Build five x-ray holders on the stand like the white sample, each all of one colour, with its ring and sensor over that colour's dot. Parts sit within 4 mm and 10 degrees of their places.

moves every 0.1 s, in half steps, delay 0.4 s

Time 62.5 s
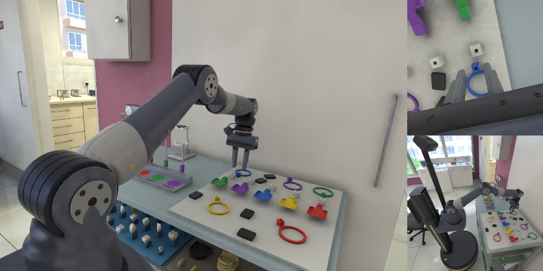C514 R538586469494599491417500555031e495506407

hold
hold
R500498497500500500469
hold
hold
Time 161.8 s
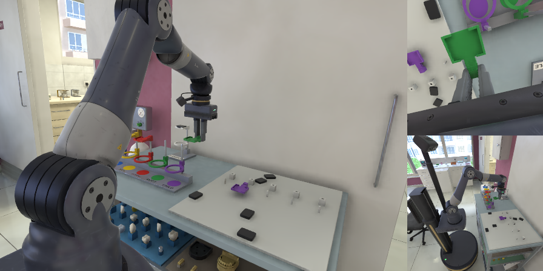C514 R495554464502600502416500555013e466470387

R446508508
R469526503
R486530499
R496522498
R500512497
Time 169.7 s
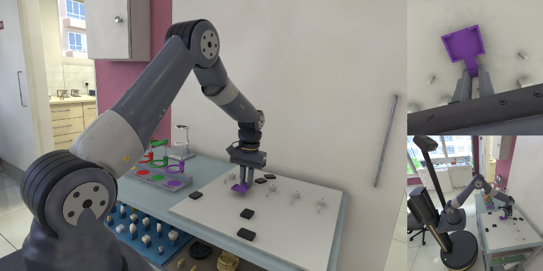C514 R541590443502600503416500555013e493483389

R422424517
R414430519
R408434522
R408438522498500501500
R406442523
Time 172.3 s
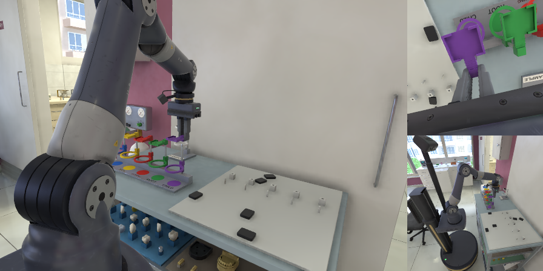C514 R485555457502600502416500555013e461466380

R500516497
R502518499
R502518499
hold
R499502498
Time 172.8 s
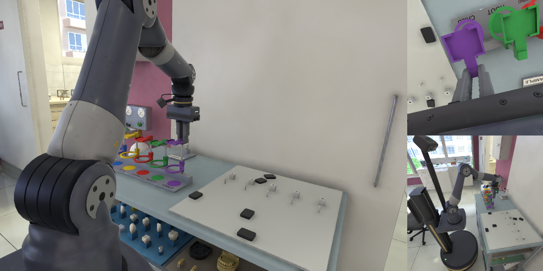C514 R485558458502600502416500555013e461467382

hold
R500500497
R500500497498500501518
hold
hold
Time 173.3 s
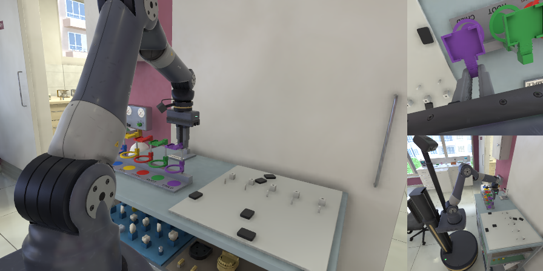C514 R485562458502600502416500555013e462467383

R502498499
hold
hold
hold
hold
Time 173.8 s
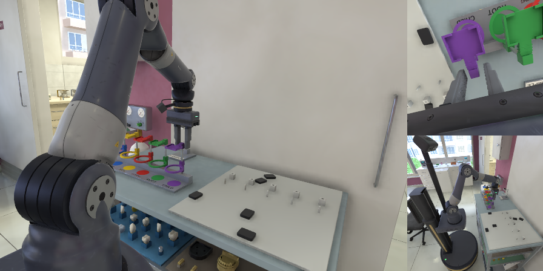C514 R484562458501600501416500555031e462468383

R500486497502500499513
R500472497
R503454495
R511442488
R526450472498500501500
R540470455
R555492439
R565508428
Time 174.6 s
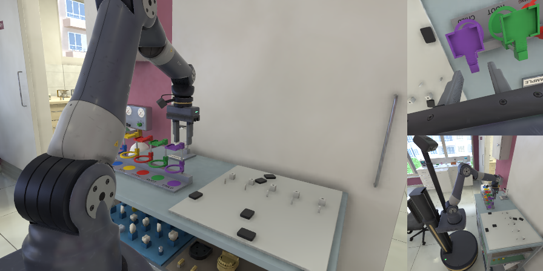C514 R485557457502600502416501555044e461466381

R569522424
R568530425
R566536427498502501500
R566538427
R566540430
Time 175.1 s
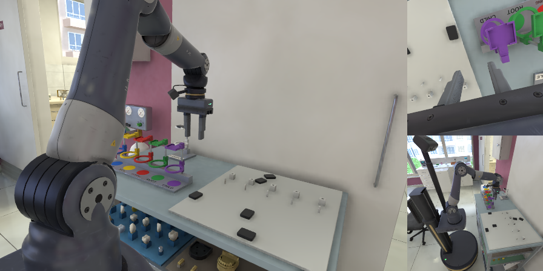C514 R499551442501600502416500555044e464462370

R565542428499500498500
R563544429
R563546432
R560550435
R555556439497500500500
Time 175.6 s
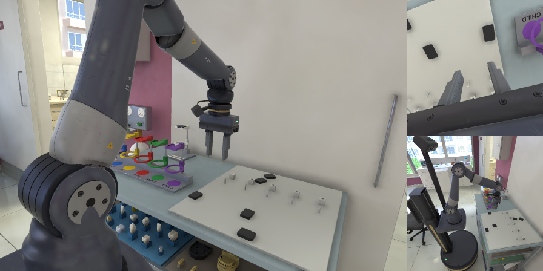C514 R517562423500600501417500555044e471462365

R542558453
R525556471
R511540485
R503526495
R500512500
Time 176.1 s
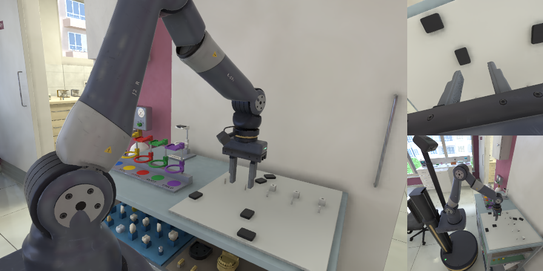C514 R533576405500600500417500555044e482465365

hold
hold
hold
R499516498
R499532498
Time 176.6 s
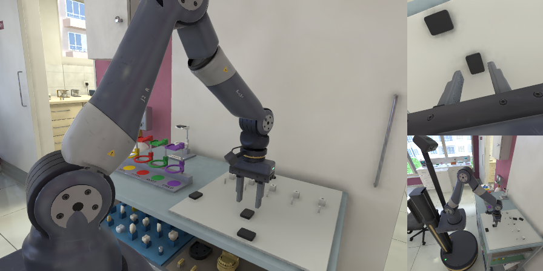C514 R535585402500600500417500555044e486467367

R499536498
R499530498
R499518498
hold
hold
R500498497500500500460
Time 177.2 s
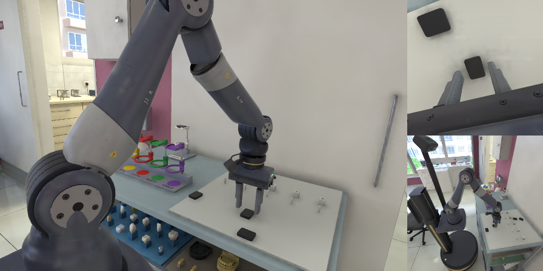C514 R535591402500600499417501555044e489470369

R500500497500500500460
R500500500500500500460
R500500500500500500465
hold
R499498498
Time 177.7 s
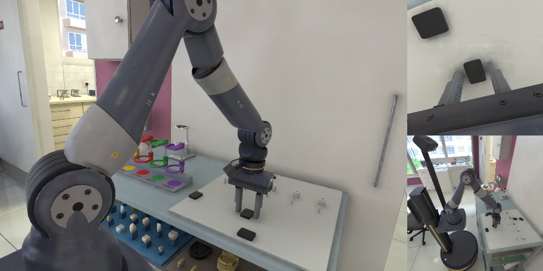C514 R535593402500600500417501555035e490471369

R499496498
R499486498
R500472500
R497452503
R488438508500498500500
R472432516500490500500
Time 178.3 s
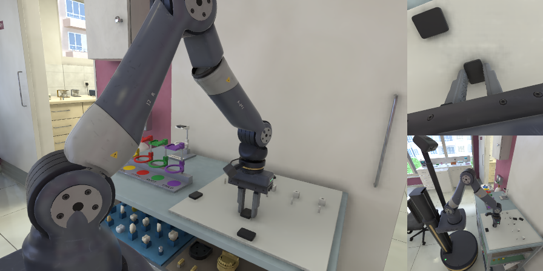C514 R535591402500600499417501555029e489470369

R455430528500480500500
R439432542500474500500
R429438549500470500500
R424446550500470500500
R420450554500468500500
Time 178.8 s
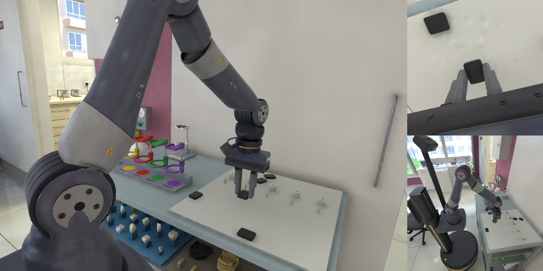C514 R531577405501600500414501551029e482465365

R417456557500468500500
R418460558500468500500
R418464558500466500500
R415466558500464500500
R417470557500466500500
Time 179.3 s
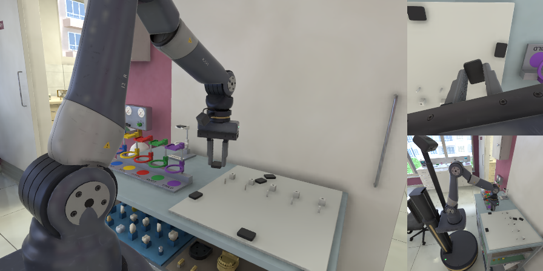C514 R511562420502600499403502524029e467460362

R412470560502464499500
R415474561502464499500
R415476561501464502500
R412478560501466502500
R414480559502466499500
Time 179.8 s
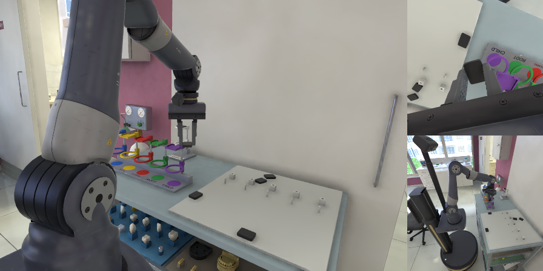C514 R485551438504600500401504488029e458459364

R412482560502464499500
R411484562500464500500
R411486562501466502500
R414490559503468500500
R414492559502468499500
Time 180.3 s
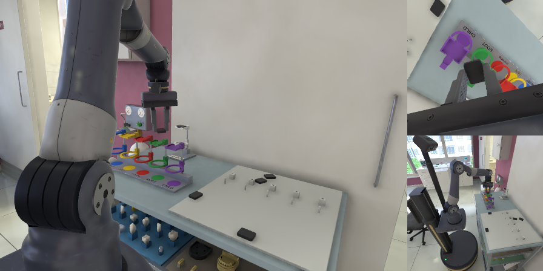C514 R464546453505600502409505459029e453461371

R412494560502468499500
R414498559501470502500
R414502559501472502500
R415510558503474500500
R422518554503478500500
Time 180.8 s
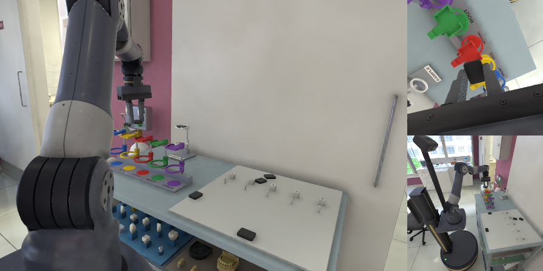C514 R436543472505600504429506430029e443469387

R439528542501486502500
R460536527
R481532511
R496524501
R502512496
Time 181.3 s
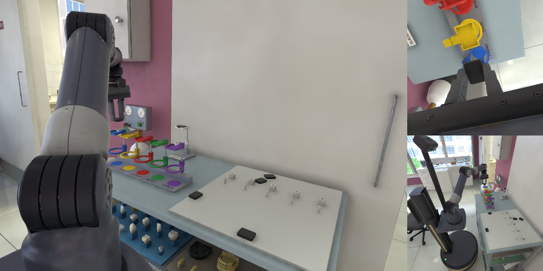C514 R415547488504600505445506416029e433483402

hold
hold
hold
hold
hold
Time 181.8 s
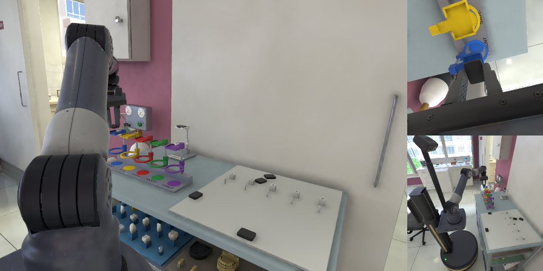C514 R412553489503600506446507416029e431485404

R503498497
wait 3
R503502497
R503508497
R503510497
R502510499
R502512499
R502512499
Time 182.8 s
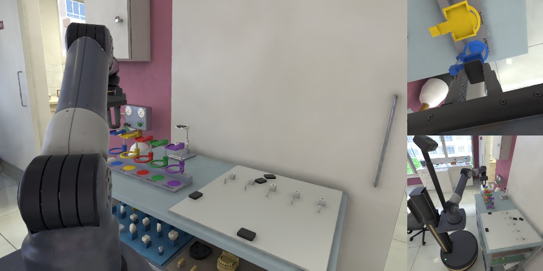C514 R413554489504600505445507416029e432485404

R503512497
R502510499
R500506497
hold
hold
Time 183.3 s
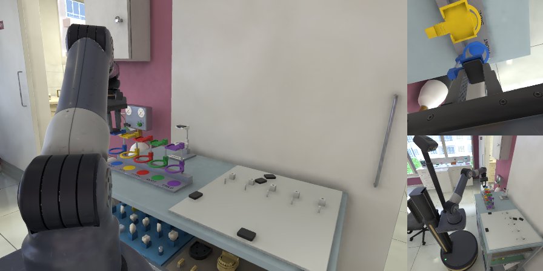C514 R413557490504600506445507416029e432486405

hold
R502500499500500500515
hold
hold
hold
hold
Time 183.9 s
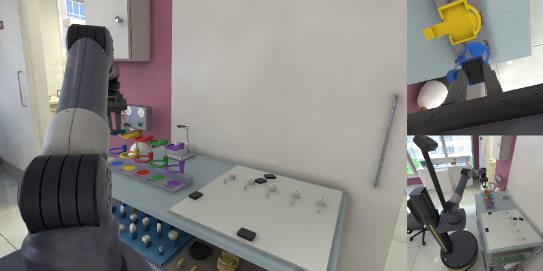C514 R413558489504600506445507416032e431486405

hold
R502486499
R502470496500502500500
R508452488500506500500
R517444474500512500500
R533454453500520500500
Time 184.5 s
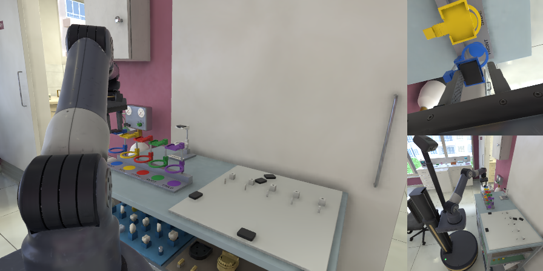C514 R413557489504600505445507416044e432486405

R546470434498530501500
R555486423498536501500
R558498423498536501500
R559504425498536501500
R560508429498538501500
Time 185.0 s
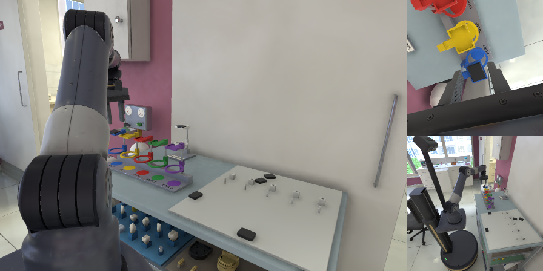C514 R420546480504600505433506426044e436476395

R559512433498538501500
R560514435498538501500
R560516438500538500500
R561518442500538500500
R564518442498538501500
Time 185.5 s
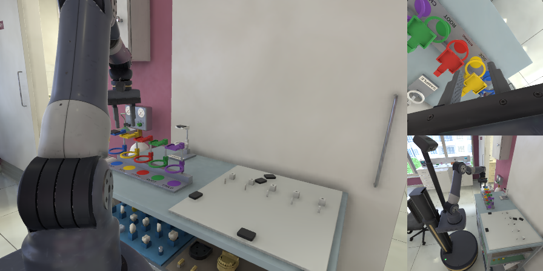C514 R435548461504600502411505454044e444464379

R563518445498538501500
R568520447498538501500
R567522449498538501500
R567524455500538500500
R573526455500538500500
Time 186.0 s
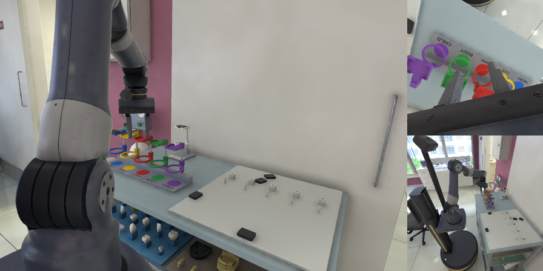C514 R452553445503600501401503489044e449460367

R575528459501538502500
R576530463501538502500
R580534467500538500500
R583540473500538500500
R584550480500536500500
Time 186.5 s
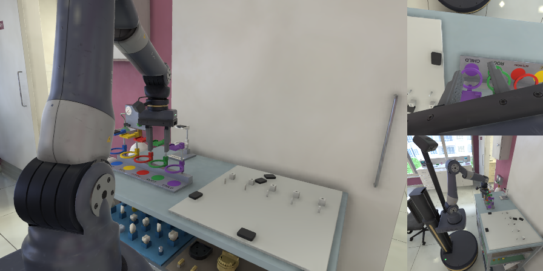C514 R469560433502600500402502522044e453458362

R582558487500534500500
R560564496500524500500
R537564500500512500500
R517552501
R506532500
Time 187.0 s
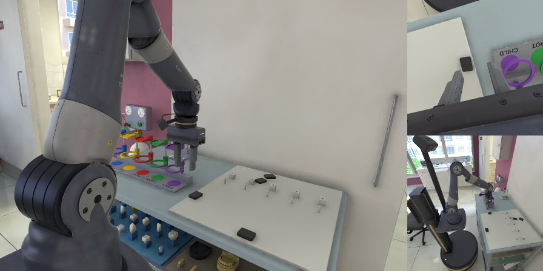C514 R493573426500600500418500557044e464461368

R502514499
hold
R499498498
hold
hold
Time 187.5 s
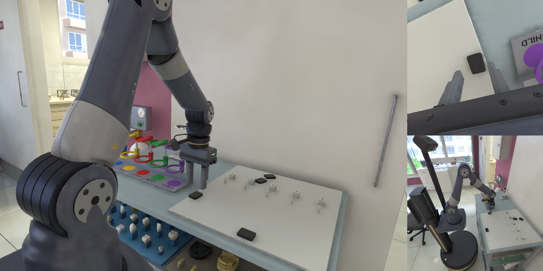C514 R499585426500600500421500561044e470465375

hold
R500500500
hold
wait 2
R500516500
R498532501500502500500
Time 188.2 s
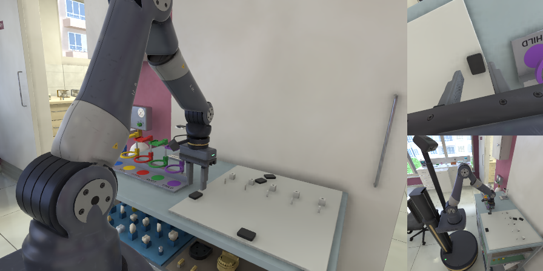C514 R498585426500600500421500561044e469465375

R498536501
R500530500
R499518498
hold
hold
hold
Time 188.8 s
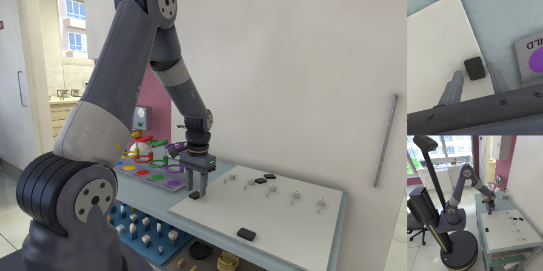C514 R498591427500600499422500562044e471467379

R502498499502500499460
R502498499502500499460
R500498497500500500460
hold
hold
hold
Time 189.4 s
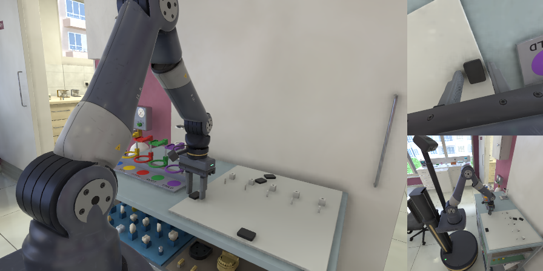C514 R498593427501600500422500562037e472468380

R500492500
R500478500
R499456498500496500500
R493434495500492500500
R480420496500480500500
R461414494499466498500
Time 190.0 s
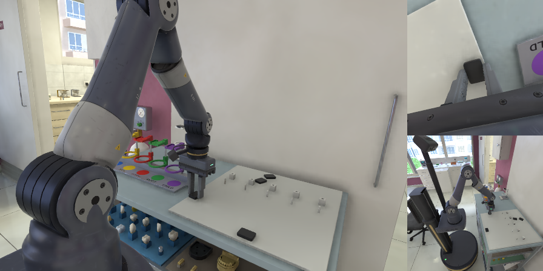C514 R498591427500600500422500562029e471467379

R439416500499456498500
R419422507499448498500
R405430522499442498500
R397442537499438498500
R394450552499434498500
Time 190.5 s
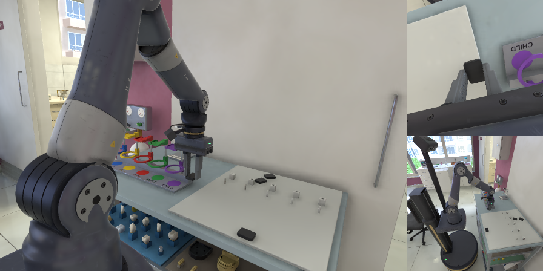C514 R492572426502600500411502546029e461460365

R395456565499432498500
R397464576500432500500
R405470585500432500500
R410474594502432499500
R412478603502434499500
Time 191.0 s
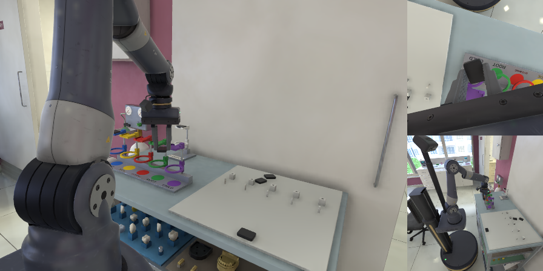C514 R468556434504600500400504495029e453458361

R420484604503440500500
R431494600503448500500
R444506585503460500500
R463522561503478500500
R482530534501492502500
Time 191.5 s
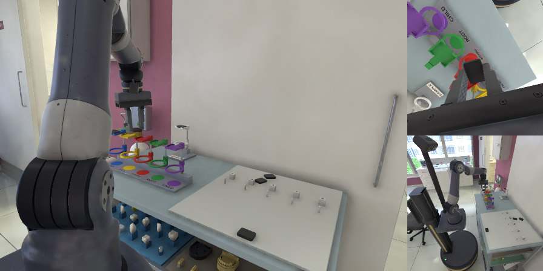C514 R442547459505600503423506437029e446463376

R493530514
R501520502
hold
R502502496
hold
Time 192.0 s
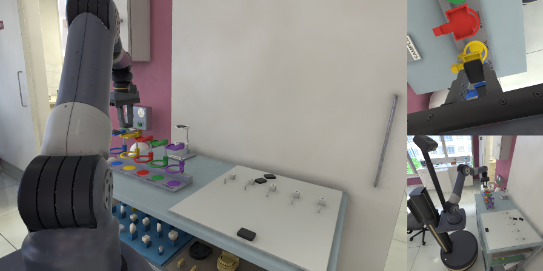C514 R429551479504600505445506416029e439474394

R500498497
hold
hold
hold
hold
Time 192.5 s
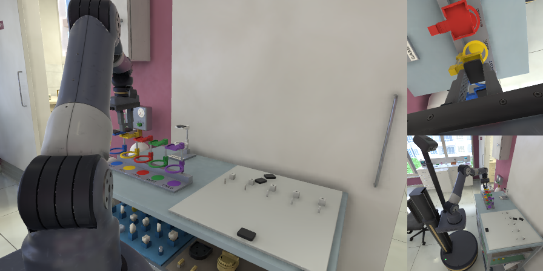C514 R429553479504600505445507417029e440474394

R502502499
R503506500503500500500
R503510500503500503500
R502510499503500503500
R502512499
R502510499
R502512499
R500510497
